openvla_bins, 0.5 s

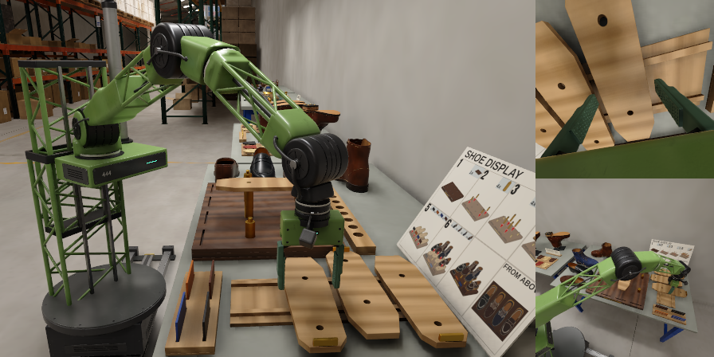R 79 198 768, -2 96 29, -100 1 -7, 95. Base. Camera 467, 1 -96 -29

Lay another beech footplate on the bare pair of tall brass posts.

128 148 134 128 128 128 234 128 128 128
